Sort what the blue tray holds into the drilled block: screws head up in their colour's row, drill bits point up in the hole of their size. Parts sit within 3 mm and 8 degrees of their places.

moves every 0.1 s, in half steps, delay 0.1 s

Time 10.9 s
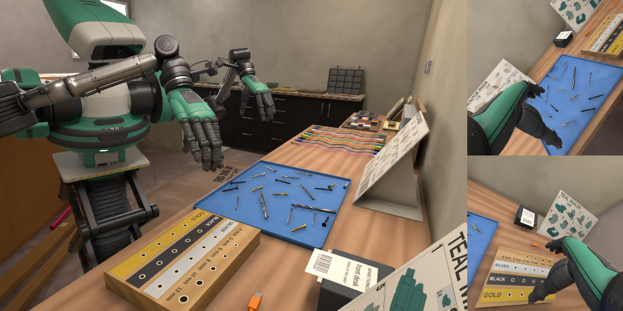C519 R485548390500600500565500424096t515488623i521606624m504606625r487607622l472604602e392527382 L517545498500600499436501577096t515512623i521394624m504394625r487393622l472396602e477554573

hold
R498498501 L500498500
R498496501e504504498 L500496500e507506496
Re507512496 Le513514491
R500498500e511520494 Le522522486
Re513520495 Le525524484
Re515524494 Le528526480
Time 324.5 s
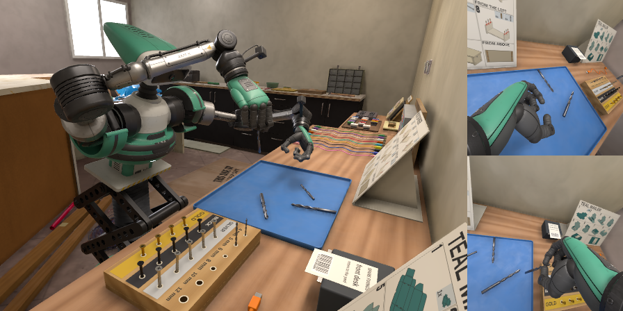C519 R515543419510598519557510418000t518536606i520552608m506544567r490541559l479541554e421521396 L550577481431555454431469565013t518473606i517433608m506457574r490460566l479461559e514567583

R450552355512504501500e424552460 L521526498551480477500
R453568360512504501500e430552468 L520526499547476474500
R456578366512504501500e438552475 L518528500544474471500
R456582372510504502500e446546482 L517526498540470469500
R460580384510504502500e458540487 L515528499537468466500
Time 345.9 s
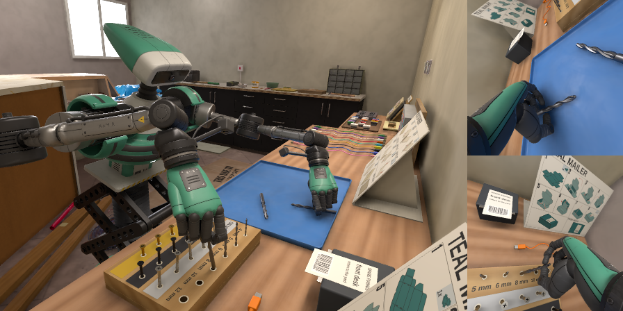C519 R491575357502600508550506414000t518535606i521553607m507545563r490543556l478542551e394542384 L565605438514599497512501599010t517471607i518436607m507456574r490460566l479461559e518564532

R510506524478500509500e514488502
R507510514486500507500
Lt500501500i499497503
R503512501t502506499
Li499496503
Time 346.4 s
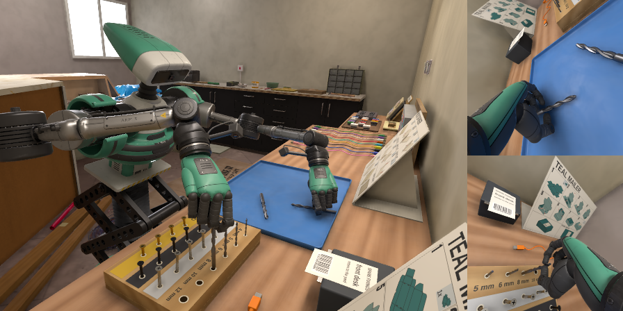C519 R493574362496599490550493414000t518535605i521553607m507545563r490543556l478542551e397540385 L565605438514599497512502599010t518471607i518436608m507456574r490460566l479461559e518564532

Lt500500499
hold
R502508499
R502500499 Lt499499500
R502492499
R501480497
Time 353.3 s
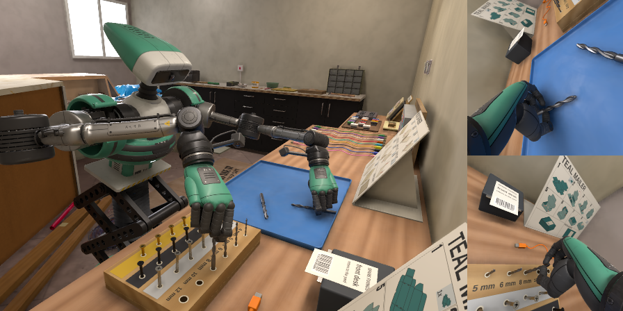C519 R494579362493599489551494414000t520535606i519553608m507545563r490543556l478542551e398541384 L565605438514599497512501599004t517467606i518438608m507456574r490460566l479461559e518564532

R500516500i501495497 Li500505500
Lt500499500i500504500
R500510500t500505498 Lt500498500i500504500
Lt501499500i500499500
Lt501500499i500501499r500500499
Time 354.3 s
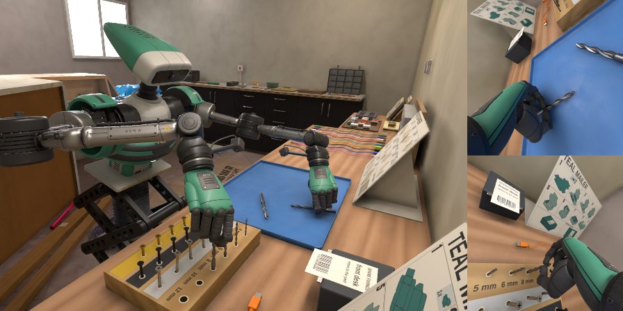C519 R494581362494599489551494414000t520535606i519554608m507545563r490543556l478542551e398542384 L565605439514599498512501599000t518465606i519444607m507456571r490460563l479461557e518564532

R500500500t500497501i500503500 L500470500t500496498m500500497r500500497l500500498
R500488500t500497500i500503500 L499468503497498504500t500496499i500504499m500500497r500500497l500500498
R499478503t499492502i499511500m500499504r500498504l501499503 L494468510492494511500t500497499m500500497l500500498e507488519
R501474506t498493500m500499507r500499503l500499503 L489468519487490518500m500500497r500499498l500499498
R504472518t498497500m500498507r500498507l501498506 L484468526478484529500t500496498i501505497m500500497r500499498l500499498
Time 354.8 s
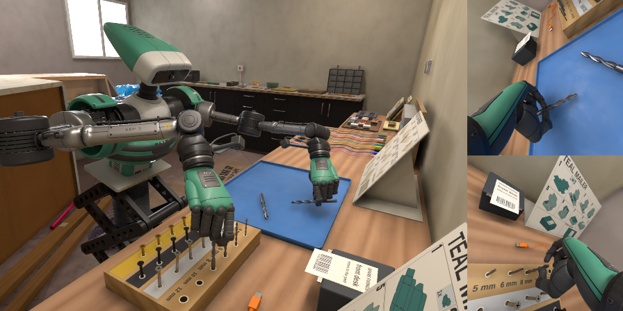C519 R494579362493599489551494414009t519528607i518562608m507544565r490542558l478541552e398541384 L565598439510599495510504599000t518464606i519444608m507456566r490460559l479460553e519561533

R509472536502498499500i499503500m500500506r500500504l500499503 L479470535472478538500
R517470565503498496500m500500504r500500504l500500503 L476468541469474546500t500495498i501506497m500499498r500499499l500499499
R526468597504496496500m500501503r500500502l500500502e527478505 L473464545467472550500
R533464624505496493500r500500502e540472509 L471464546468472552500r499499499
R537460642505494493500e554470514 L469466546469472554500r499499499
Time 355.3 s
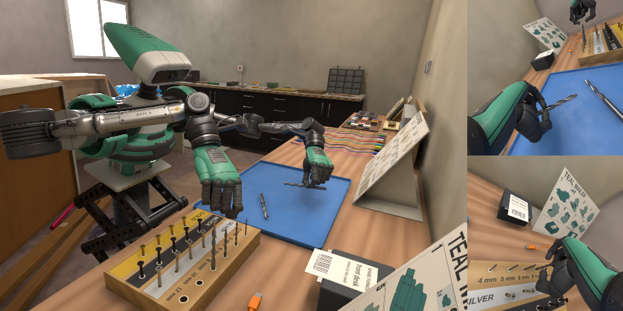C519 R498572377496600491553495415013t517527606i517567608m507544573r490541564l478540557e402538385 L558589448479593469484528595000t517464606i519445608m507455563r490459557l478458551e520568551

R539456650505494493500r500500501l501500501 L468464547469474555500
R539458655505494493500r500499501e572464529 L466466548472476556500
R540460652507496492500e578462535 L466466548473476558500
R542458651507494492500r500499501l500499501e582462544 L465464546475478557500
R542456651507494492500e584464552 L464462549476480559500
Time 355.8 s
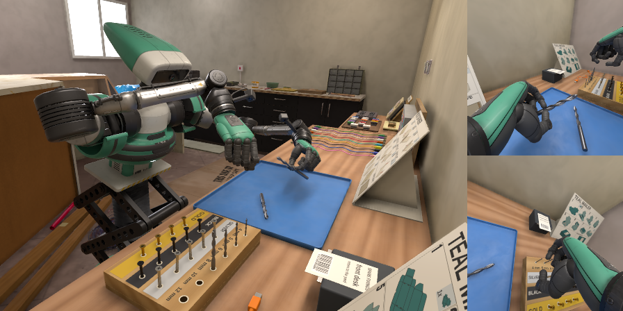C519 R508562414503600496556495417013t517527606i517567608m507544574r490541565l479540559e418530391 L549579458450564441449533579000t517464606i519445608m507455563r490458556l478458551e516576572

R538458653507494492500e585462563 L461462551478482560500e467504577
R539458650507494492500e582462571 L460460549481484561500e464492576
R536458645506494490500m500500501e577466578 L461460546485486559500
R531466625505496493500e562474572 L464468540488490553500t500496499r500499500
R525472599504496494500e547478564 L472474534490492543500t500498500i501504498m500500501
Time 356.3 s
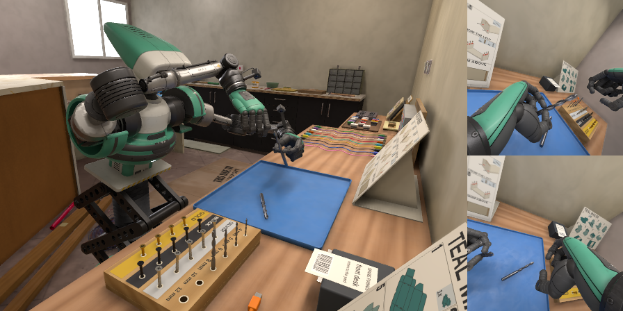C519 R517552452510599501560495420013t517527606i517567608m507544574r490540566l478539559e438520407 L539568470438524426426512566000t517464606i519445608m507455563r490458556l478458551e507576591

R520480566e529484546 L479482521495496530500i501503498m500500502r500500502l501501501
R510490538503498496500e514486529 L488490512497498517500m500501503r500501503l501501502
R504496516e502488513 L496494504499500507500m500501503
Ll500501502
R500498500 Li500504497
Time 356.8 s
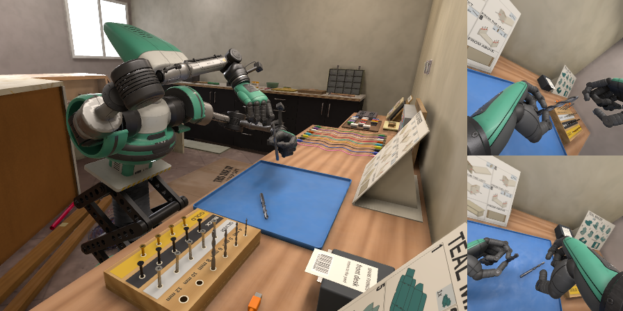C519 R521548464513599503561495421013t517527606i517567608m507544574r490540566l478539559e445516418 L535565474437509423423500563000t517465607i519445608m507456566r490458559l479459553e503573598

Lt501496498l501500500
Lt501495498i501505497m500499499r500499499l500499499
Li501505497m500499498r500499498l500499498
Lt500494498m500500497
Li501506496m500500498r500499498l500499498
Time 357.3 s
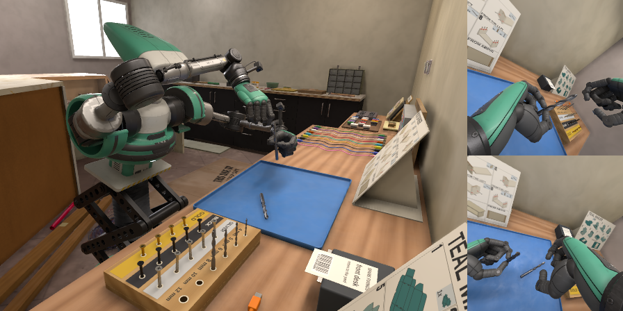C519 R521548464513599503561495421013t517527606i517567608m507544574r490540566l478539559e445516418 L535565474437509423423500564000t518465607i519445608m507455565r490458558l478459553e503573598

Lm500500498
hold
hold
R497498499
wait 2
R498498501
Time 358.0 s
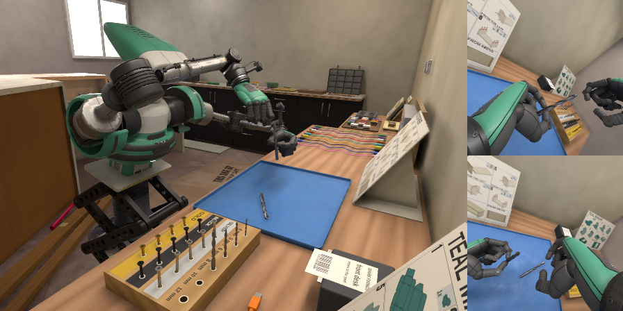C519 R521548464513599503561495421013t517527606i517567608m507544574r490540566l478539559e445516418 L535565474437509423423500564000t517464607i519445608m507455563r490457556l478458551e503573598

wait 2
R507502505496500502500
R515504513493500504500
R528508524489500505500
R537512531487500506500
R543516532489500505500
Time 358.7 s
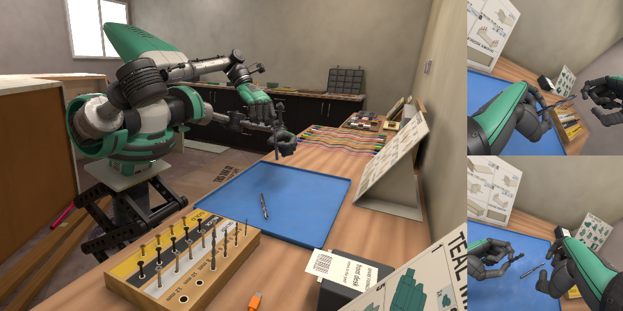C519 R523549466510599499561493421013t517527606i517567608m507544574r490540566l478539559e448515422 L535565474437509423423500564000t517464607i519445608m507455563r490457556l478458551e503573598

R540516531
R535512525497500499500
R526510521
R514506511
R504502504500500500500
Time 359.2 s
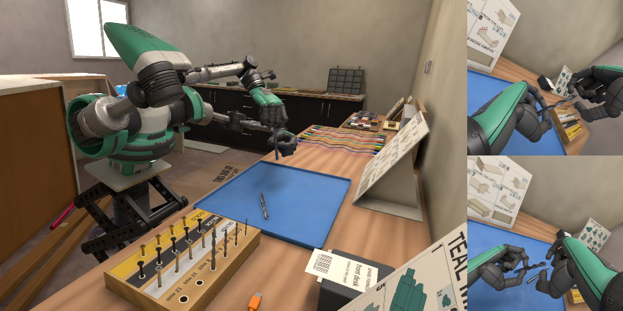C519 R533553473508599494561490421013t517527606i517567608m507544574r490540566l478539559e455517434 L535565474437509423423500564000t517464607i519445608m507455563r490457556l478458551e503573598

hold
hold
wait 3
R500502500t500505500i501495500
hold
R500502500i501495500
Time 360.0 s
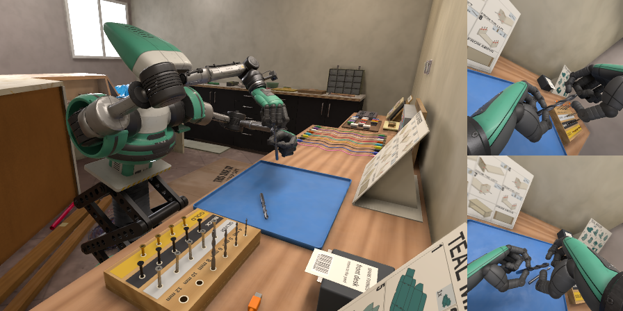C519 R533553474508599494561490421012t517528606i517566608m507544574r490540566l478539559e455518434 L535565474437509423423500564000t517464607i519445608m507455563r490457556l478458551e503573598

Ri500495500
Rt500501500i500495500
Rt500501500i500495500
Rt500503500i501495500
Rt500503500i501495500
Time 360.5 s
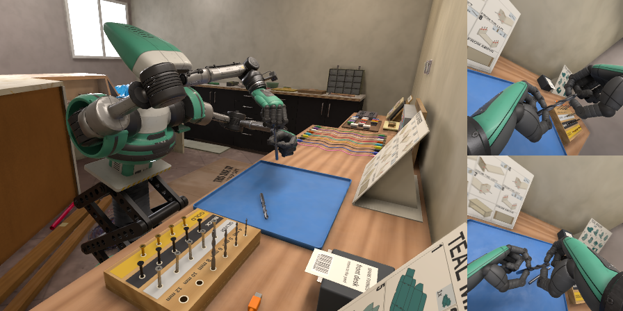C519 R533553474508599494561490421003t517533606i518558608m507544574r490540566l478539559e455518434 L535565474437509423423500564000t517464607i519445608m507455563r490457556l478458551e503573598

Rt500501500i500497500
Rt500503498i500497497m500500499
Rt501507496i501493495m500500497r500500497l501500497
Rt501511494i502491493
Rt501509495i502491495m500500497r500500497
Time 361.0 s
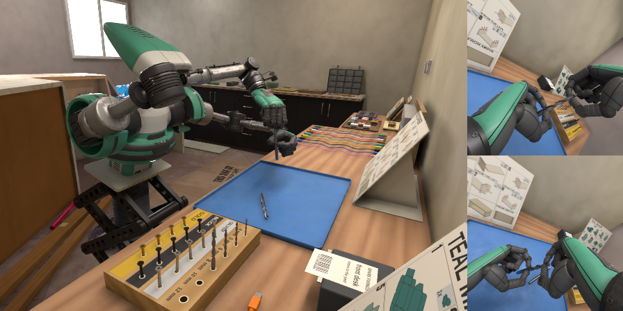C519 R533553474508599494561490421000t517535606i519555607m507544573r490540564l479539558e455518434 L535565474437509423423500564000t517464607i519445608m507455563r490457556l478458551e503573598

Rt501511495i502490495m500500497r500500497l501501497
Rm500500497
Rt500505497i500495497m500500499r500500499l500500499
Rt500500499i500500499m500500502r500500502l500499502
Rt500499499i500501499r500500502
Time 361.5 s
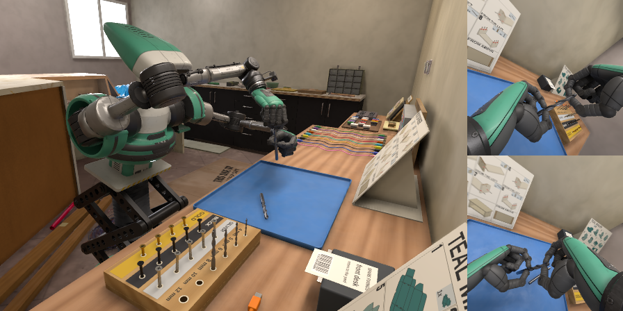C519 R533553474508600494561490421000t517535606i519555608m507544569r490540561l479540555e455518434 L535565474437509423423500564000t517464607i519445608m507455563r490457556l478458551e503573598

Rt500498500i500502500
Rt500497501i499502500
Rt500497500i499502500
Rt500496500i499506499m500500501r500500501l500500501
Rt500498500i499506500m500500502r500500502l500500502
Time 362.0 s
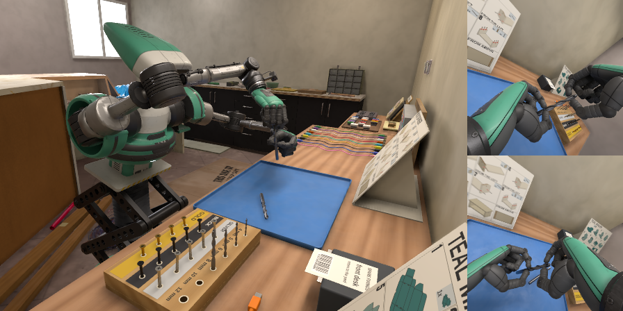C519 R533553474508599494561490421005t517531606i518558608m507544571r490540563l479539557e455518434 L535565474437509423423500564000t517464607i519445608m507455563r490457556l478458551e503573598

hold
Rr500500502
Rt500501500m499500501l500500501
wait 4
R501500502
hold
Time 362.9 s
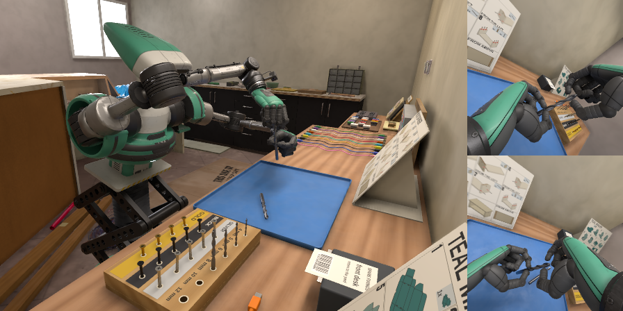C519 R533553474508599494561490421008t517530606i518564608m506544574r490540566l478539559e455518434 L535565474437509423423500564000t517464607i519445608m507455563r490457556l478458551e503573598

R502498504
R501498502
R501498502
hold
hold
hold
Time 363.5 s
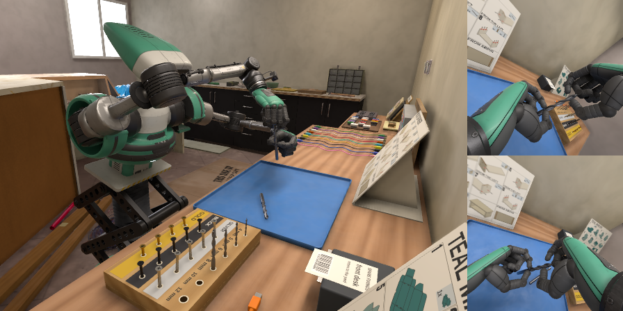C519 R534553474508599494561490421008t517530606i518564608m506544574r490540566l478539559e456518435 L535565474437509423423500564000t517464607i519445608m507455563r490457556l478458551e503573598

Rt500505500i500495500
hold
R499500498
Ri501495500
Rt500501500i501495500
Rt500501500i501495500
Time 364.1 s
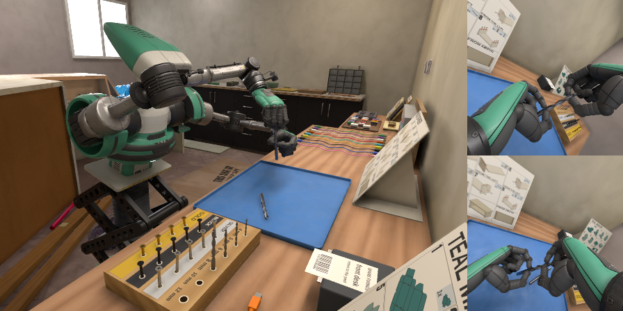C519 R534553474508599494561490421001t517535606i518558608m506544574r490540566l478539559e456518435 L535565474437509423423500564000t517464607i519445608m507455563r490457556l478458551e503573598

Rt500499499i500498499
Rt501504497i501496496m500500498r500501498l501501499
Rt501509495i501492494m501500497r500500497l501500497
Rt501510495
Rt501510495i502490495m500500497r500500497l501500497
